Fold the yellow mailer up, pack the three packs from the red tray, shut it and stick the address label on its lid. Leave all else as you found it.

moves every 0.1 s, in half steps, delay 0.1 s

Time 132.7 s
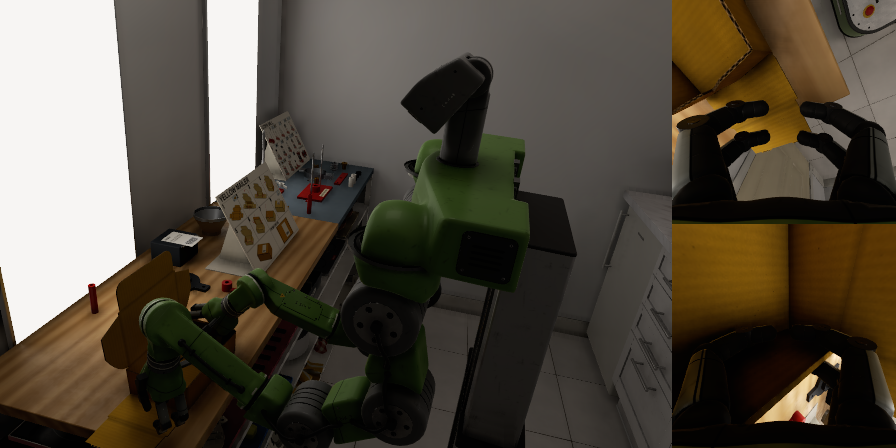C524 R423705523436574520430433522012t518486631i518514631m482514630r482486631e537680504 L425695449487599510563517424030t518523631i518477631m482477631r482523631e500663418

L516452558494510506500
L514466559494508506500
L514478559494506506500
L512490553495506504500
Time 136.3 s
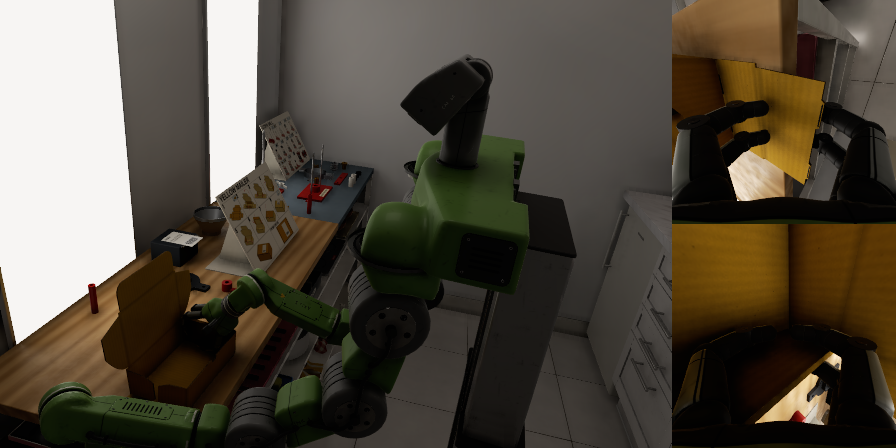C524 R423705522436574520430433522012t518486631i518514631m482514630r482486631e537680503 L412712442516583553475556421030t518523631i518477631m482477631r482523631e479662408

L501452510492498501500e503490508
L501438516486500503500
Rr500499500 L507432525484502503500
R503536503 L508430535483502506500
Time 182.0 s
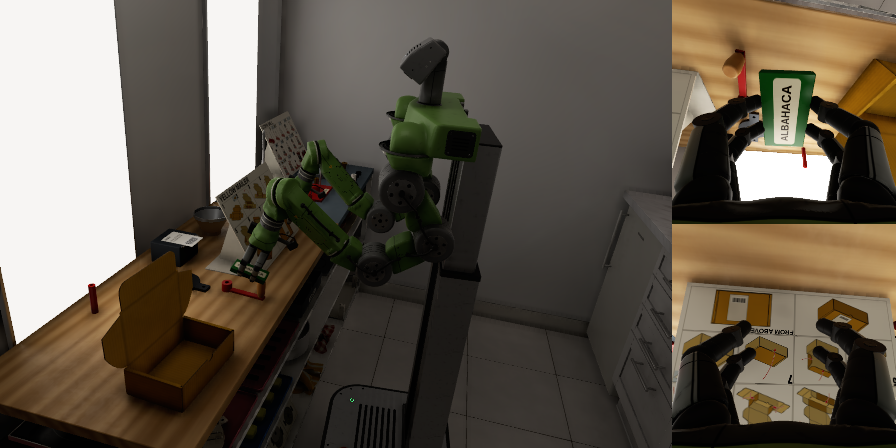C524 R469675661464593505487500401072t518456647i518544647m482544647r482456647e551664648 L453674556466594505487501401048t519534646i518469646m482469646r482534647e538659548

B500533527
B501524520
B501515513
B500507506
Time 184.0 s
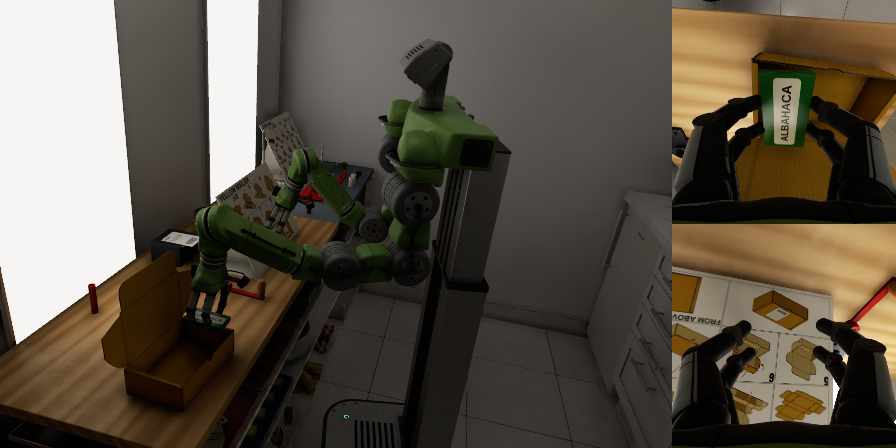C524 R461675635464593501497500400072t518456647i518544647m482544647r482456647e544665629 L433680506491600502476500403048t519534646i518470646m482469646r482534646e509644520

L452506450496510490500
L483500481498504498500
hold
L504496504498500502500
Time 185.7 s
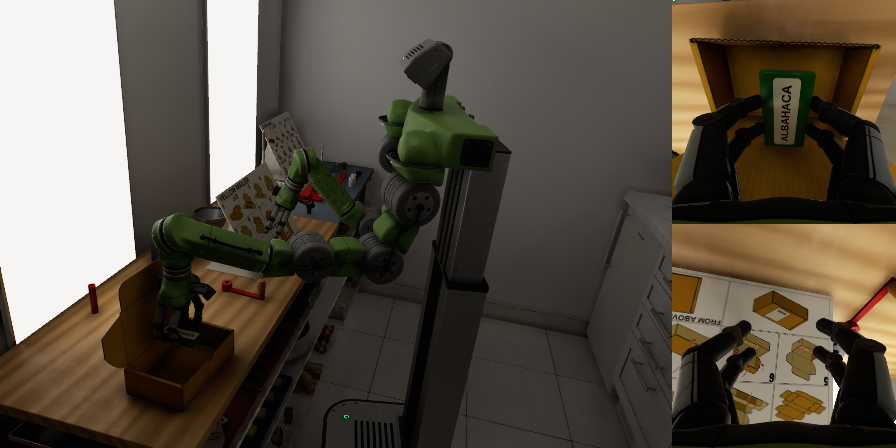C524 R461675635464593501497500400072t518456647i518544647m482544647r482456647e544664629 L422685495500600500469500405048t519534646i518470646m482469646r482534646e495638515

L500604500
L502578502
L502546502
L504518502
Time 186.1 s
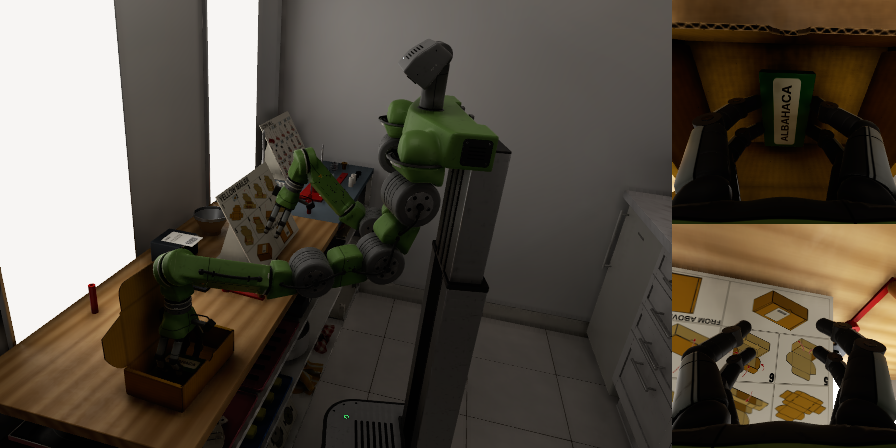C524 R461675635464593501497500400072t518456647i518544647m482544647r482456647e544664629 L422706496501600500469500405048t519534646i518470646m482469646r482534646e496650515

hold
hold
L502502500
Lt500490499i500514497m500515497r500484497
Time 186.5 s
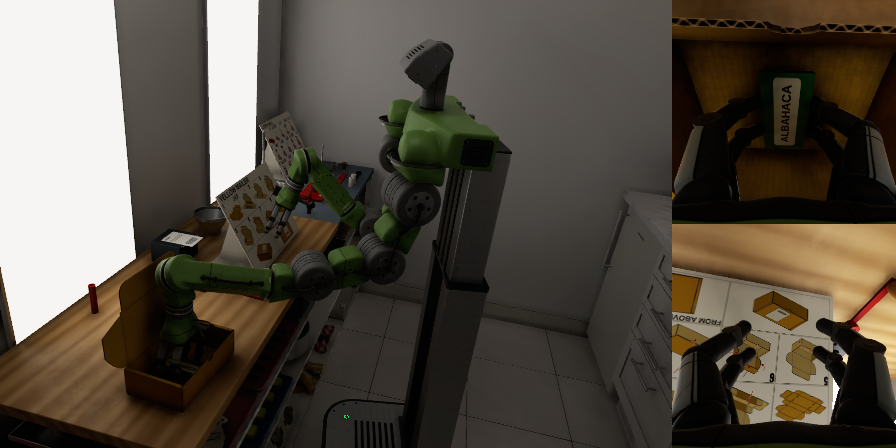C524 R461675635464593501497500400072t518456647i518544647m482544647r482456647e544664629 L422707496500600500469500405048t519534646i518470646m482469646r482534646e497650515

Lt500497499i500505499m500505499r500494499
Lt500501500i500499500m500499500r500501500
Li500499500m500499500r500501500
Lt500501500i500498500m500499500r500501500
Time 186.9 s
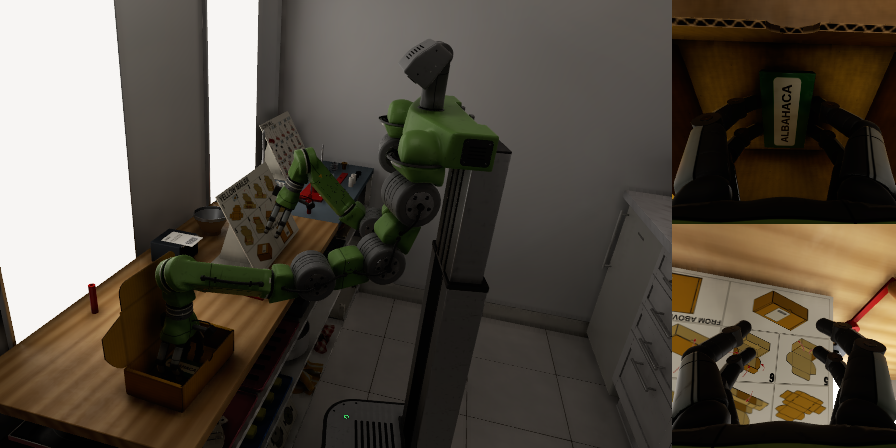C524 R461675635464593501497500400072t518456647i518544647m482544647r482456647e544664629 L422708496500600500469500405052t519536647i518468646m482468646r482536646e497650515

Lt500502500i500498500m500498500r500502500
Lt500505500i500493500m500493500r500505500
Lt500508500i500488500m500489501r500508501
Lt500505500i500487500m500492501r500506501
Lt500502500i500488500r500503500
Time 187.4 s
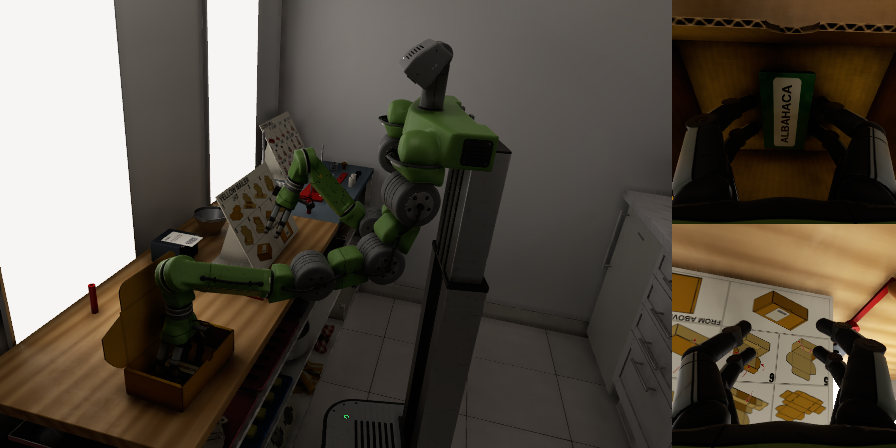C524 R461675635464593501497500400072t518456647i518544647m482544647r482456647e544664629 L422708496500600500468500405069t519543647i518458647m482458647r482542647e497650515

Li500497500
Li500502500
L502492500m500499500
L502460500i500503500
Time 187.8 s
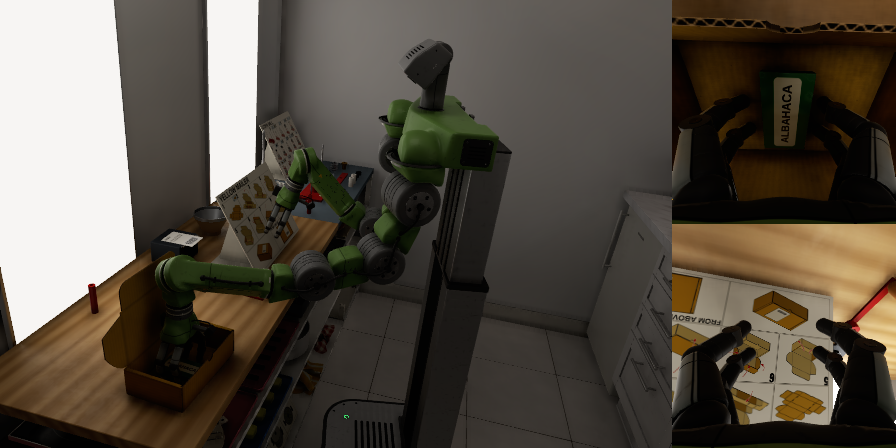C524 R461675635464593501497500400072t518456647i518544647m482544647r482456647e544664629 L422708496500600500468500405072t519543647i518455646m482458647r482543646e497650515

L500422500
L502398502
L506396506500498502500
Re498502500 L521408519502494508500e522466509
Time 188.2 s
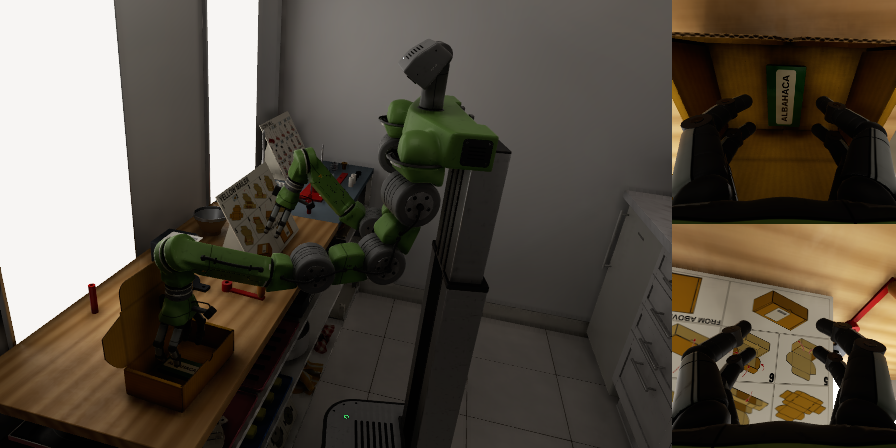C524 R461675635464593501497500400072t518456647i518544647m482544647r482456647e544664629 L422692496499600500469500405070t519543647i518457646m482457647r482543646e496645515

L537424535503488514500
L556450554503484518500
L568472568505484518500
L575484573505484516500
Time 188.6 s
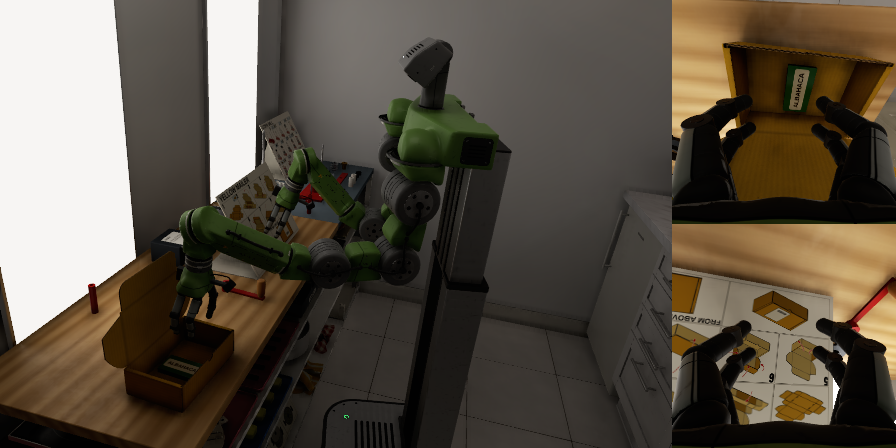C524 R461675635464593501497500400072t518456647i518544647m482544647r482456647e544665629 L430679504488599501477498403070t519543647i518457646m482457647r482543646e505643519

L573486573505486516500
L573488573505486516500
L573488573505484518500
L575488573505484518500
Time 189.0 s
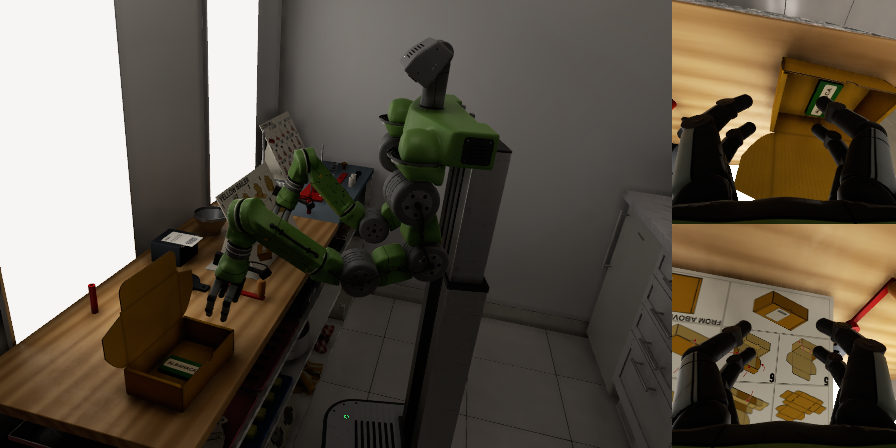C524 R461675636464593501497500400072t518456647i518544647m482544647r482456647e544665629 L446676521473596501490498401070t519543647i518457646m482457647r482543646e529654527

L570490567505486516500
L548494542504492508500
L519498517502496502500
hold
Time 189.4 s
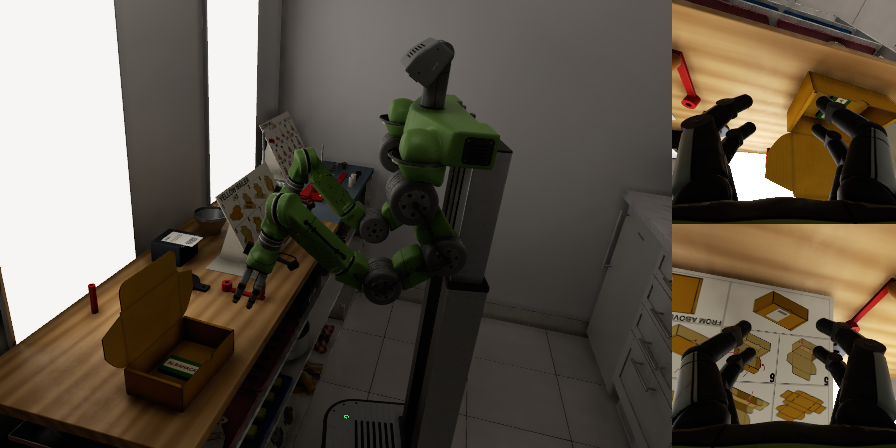C524 R462675636464593501497500400072t518456647i518544647m482544647r482456647e544665629 L455674530465594501496499400070t519543647i518457646m482457647r482543646e540659529

hold
hold
L504498500
hold
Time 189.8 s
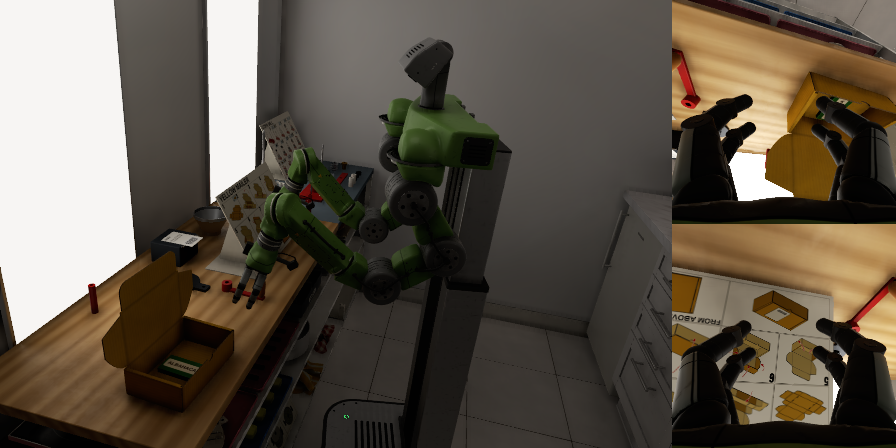C524 R461675635464593501497500400072t518456647i518544647m482544647r482456647e544665629 L455674530466594501497500400070t519543647i518457646m482457647r482543646e540659529

L506498500
hold
hold
hold
hold
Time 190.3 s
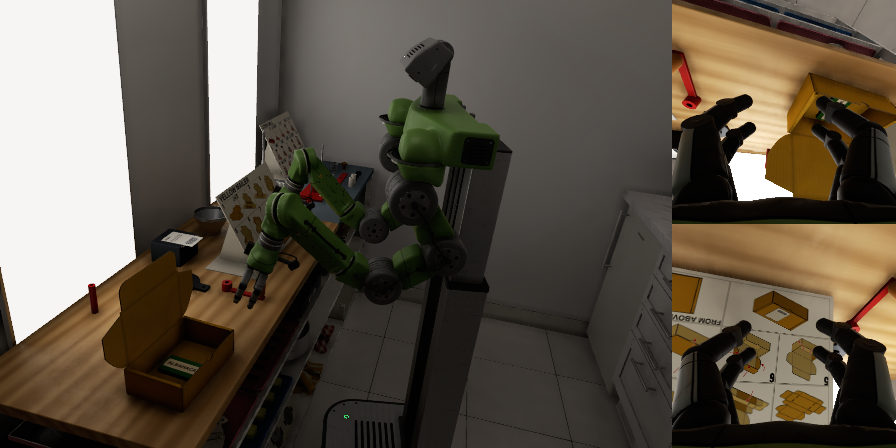C524 R461675635464593501497500400072t518456647i518544647m482544647r482456647e544665629 L456674530466594501497500400070t519543647i518457646m482457647r482543646e540659529

B499498501
B497493503
B493485507
B490476510
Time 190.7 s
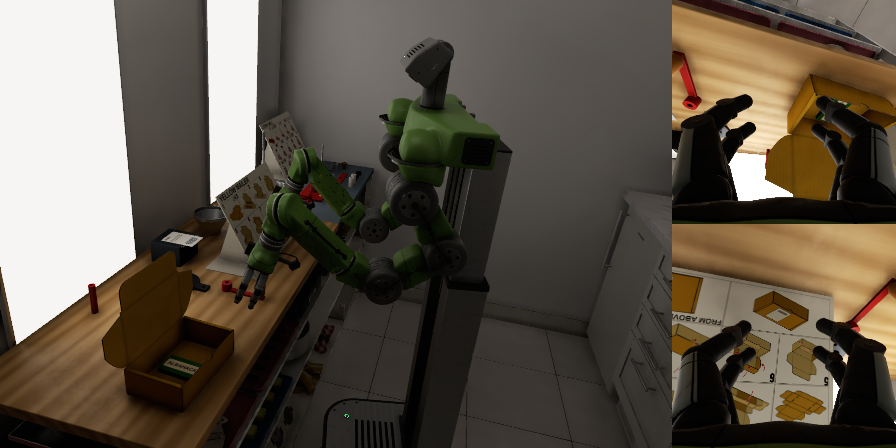C524 R462675636464593501497500400072t518456647i518544647m482544647r482456647e545665632 L457675530466594501498500400070t519543647i518457646m482457647r482543646e542659532

L504496508 B486467514
B483459517
B480453520
B478447522
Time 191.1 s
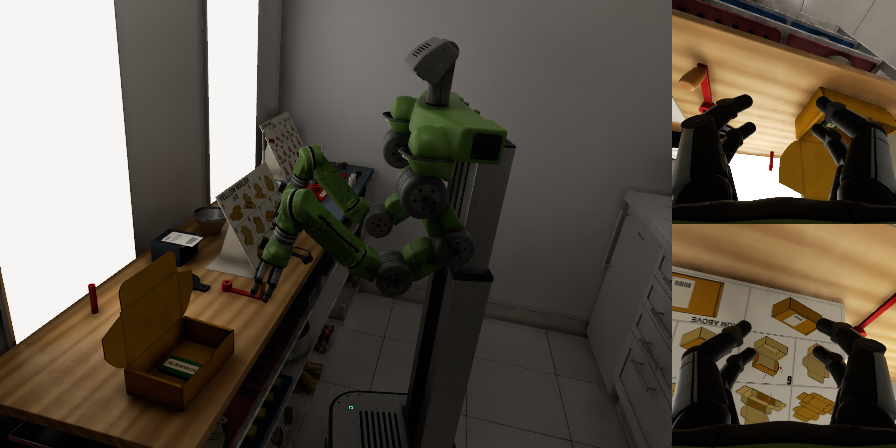C524 R466675646464593499501500400072t518456647i518544647m482544647r482456647e548665641 L465674540466594499501500400070t519543647i518457646m482457647r482543646e549659542

B476442524
B475437526
B474434528
B473432529
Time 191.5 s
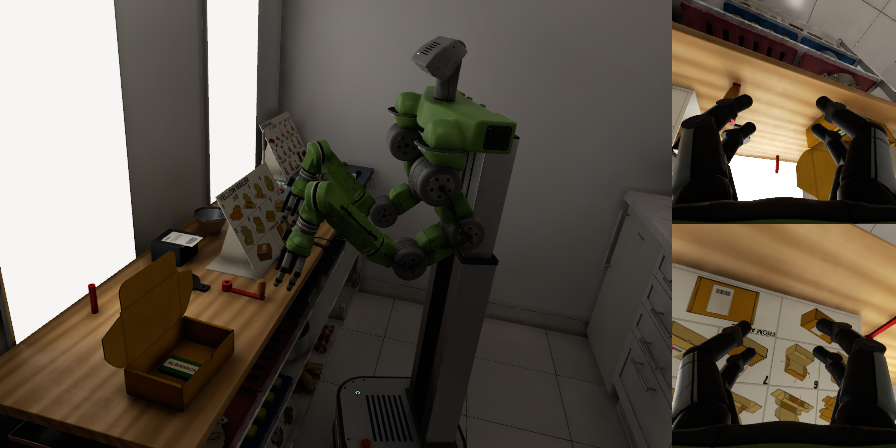C524 R472675662464593497508500400072t518456647i518544647m482544647r482456647e554665663 L479674556466594497509500400070t519543647i518457646m482457647r482543646e561659563

B472431529
B472431529
B473433528
B474435527
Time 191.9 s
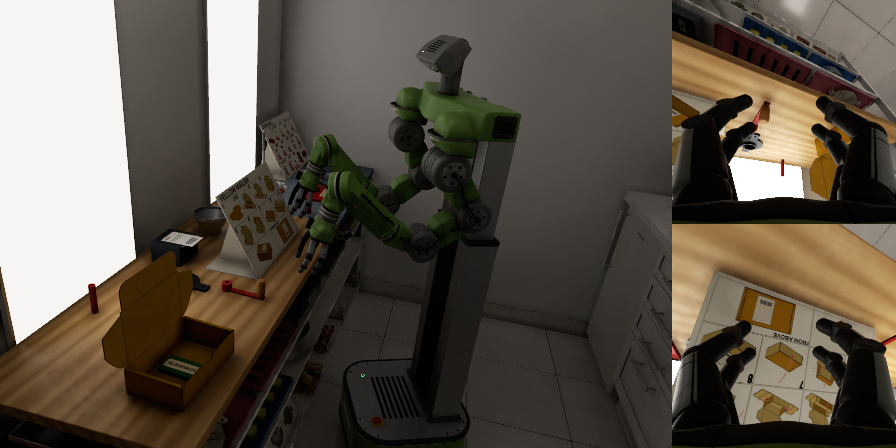C524 R477675682464593494517500401072t518456647i518544647m482544647r482456647e559665689 L493674577467594494517500401070t519543647i518457646m482457647r482543646e574659590

B475439526
B476443524
B478449522
B481454519
